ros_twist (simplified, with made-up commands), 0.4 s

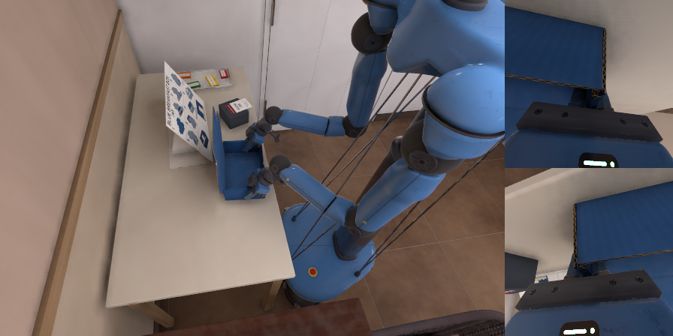R 444 -265 35, 51 3 -86, -5 100 0, 13. L 438 -15 35, 51 1 -86, -4 100 -1, 13. Base. Camera 455 564 1002, -3 -59 -80, -100 2 3

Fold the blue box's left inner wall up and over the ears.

right_twist: {linear: {x: 0.000, y: 0.000, z: 0.000}, angular: {x: 0.00, y: 0.00, z: 0.00}}
right_gripper: {position: 0.032}
left_twist: {linear: {x: -0.001, y: 0.000, z: 0.003}, angular: {x: 0.00, y: 0.00, z: 0.00}}
left_gripper: {position: 0.000}
cmd_vel: {linear: {x: 0.000, y: 0.000}, angular: {z: 0.000}}
